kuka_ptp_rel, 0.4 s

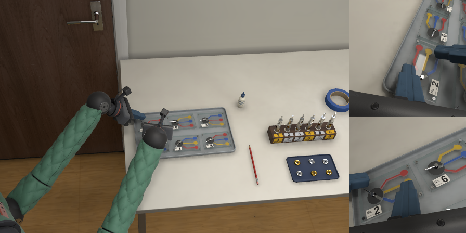R joints 16 -7 -20 96 15 -64 162, 827 99 29, 61 48 -63, 62 -79 0, 0. L joints 9 -3 4 108 21 -73 150, 804 179 35, 68 -35 -64, -45 -89 0, 0. Torso joints 739. Camera 69 -636 1405, 47 41 -78, 70 -72 4

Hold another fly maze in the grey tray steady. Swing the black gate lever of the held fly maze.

R: PTP_REL {A1 -0.02, A2 -0.02, A3 0.02, A4 -0.11, A5 0.01, A6 0.09, A7 -0.05}
L: PTP_REL {A1 -1.30, A2 -0.28, A3 0.03, A4 1.47, A5 -0.13, A6 -0.23, A7 -0.09}
L: GRIP(0.3)
